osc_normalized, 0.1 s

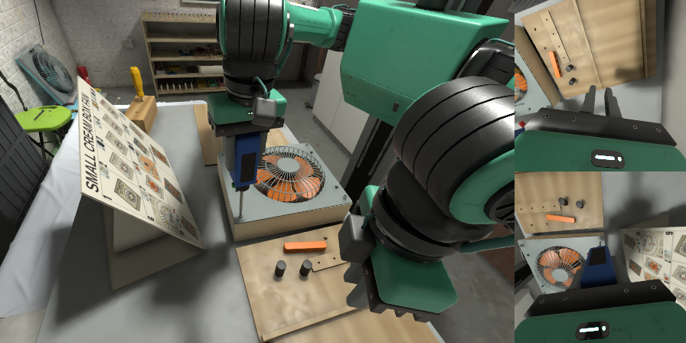R 692 77 1034, 1 0 -100, 97 -23 1, 42. L 695 332 1017, 0 0 -100, 71 70 0, 18. Base. Camera 882 344 1302, -48 -57 -66, -81 59 8

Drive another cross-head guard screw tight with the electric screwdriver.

[0.000, 0.000, 0.000, 0.000, 0.000, 0.000, 0.42, 0.000, 0.000, 0.000, 0.000, 0.000, 0.000, 0.68, 0.000, 0.000, 0.000]
